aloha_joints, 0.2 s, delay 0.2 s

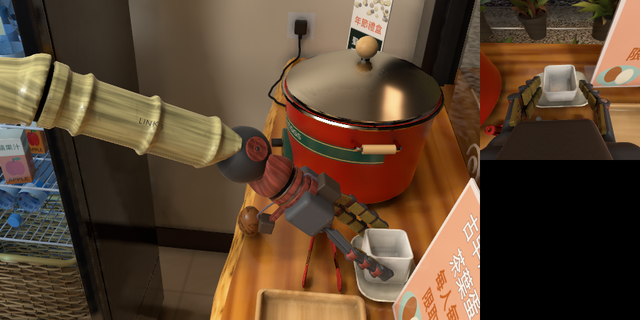R joints 69 85 18 14 -47 18 55, 349 -982 47, 6 -77 -63, -100 -9 1, 86. Torso joints 371. Camera -287 -849 649, 81 11 -57, 14 -99 0
[1.197, 1.489, 0.306, 0.251, -0.812, 0.316, 0.965, 0.65, 0.371]

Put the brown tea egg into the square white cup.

[1.194, 1.386, 0.417, 0.273, -0.886, 0.299, 1.044, 0.65, 0.374]
